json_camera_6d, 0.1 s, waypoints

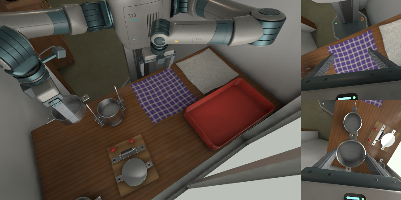R -293 27 544, 3 53 85, 64 65 -42, 101. L 27 -157 790, -4 31 95, 96 -26 12, 128. Base. Camera 1527, -3 -52 -86
{"right": {"position": [-0.293, 0.027, 0.544], "rotation": [0.772, -0.551, 0.317, 0.635, 0.648, -0.421], "gripper": 0.101}, "left": {"position": [0.027, -0.157, 0.790], "rotation": [-0.290, -0.912, 0.291, 0.956, -0.264, 0.124], "gripper": 0.128}, "base": [0.000, 0.000, 0.000]}

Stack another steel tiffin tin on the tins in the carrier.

{"right": {"position": [-0.242, -0.043, 0.581], "rotation": [0.776, -0.555, 0.300, 0.630, 0.654, -0.419], "gripper": 0.091}, "left": {"position": [0.027, -0.157, 0.790], "rotation": [-0.289, -0.912, 0.291, 0.956, -0.263, 0.126], "gripper": 0.128}, "base": [0.000, 0.001, 0.000]}
